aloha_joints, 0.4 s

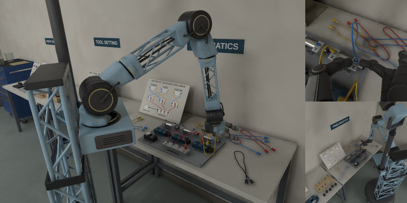R joints -7 57 -1 113 -58 -37 102, 725 214 80, 39 55 -74, 82 -58 0, 17, tips 0 -21 158, 30 119 161, 0 19 160, -30 120 161. Torso joints 662. Camera 58 -880 795, 23 90 -37, 96 -27 -6
[-0.126, 1.003, -0.019, 1.976, -1.008, -0.651, 1.789, 0.11, 0.000, -0.021, 0.158, 0.030, 0.119, 0.161, 0.000, 0.019, 0.160, -0.030, 0.120, 0.161, 0.662]

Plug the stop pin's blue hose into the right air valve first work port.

[-0.109, 0.889, -0.018, 2.055, -1.069, -0.633, 1.841, 0.13, 0.000, -0.023, 0.158, 0.030, 0.124, 0.157, 0.000, 0.021, 0.160, -0.030, 0.125, 0.156, 0.662]
